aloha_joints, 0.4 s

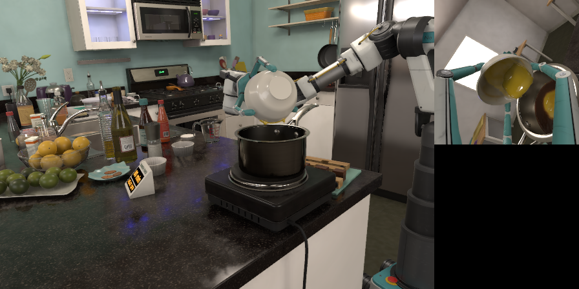R joints 48 39 -42 78 -44 53 -79, 678 -41 270, 28 96 -3, -1 -3 -100, 107, tips 0 -59 198, 50 31 199, -52 34 199. Torso joints 406. Base. Camera 1134 529 371, -45 -85 -28, -87 48 -5
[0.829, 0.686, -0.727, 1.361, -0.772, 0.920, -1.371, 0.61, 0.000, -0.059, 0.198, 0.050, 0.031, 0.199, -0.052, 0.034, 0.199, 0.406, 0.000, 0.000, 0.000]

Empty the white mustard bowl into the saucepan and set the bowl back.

[1.079, 0.753, -0.933, 1.367, -0.967, 0.954, -1.087, 0.53, 0.000, -0.022, 0.194, 0.004, 0.002, 0.190, -0.004, 0.003, 0.189, 0.406, 0.000, 0.000, -0.001]
